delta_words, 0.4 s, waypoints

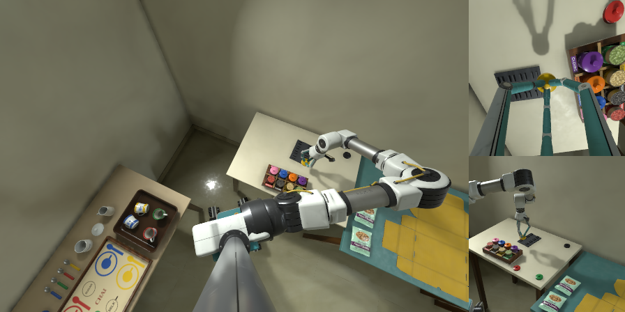R 441 1033 360, 1 100 1, -93 2 -38, 8, tips 0 -10 198, 9 5 199, -9 5 199. Base. Camera 1141, -1 93 36, 100 1 0

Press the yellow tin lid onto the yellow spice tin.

R left 92 up 28 near 129 tipnear 1 ccw 11 close 8t500512496i484491493m516490493 B500500500
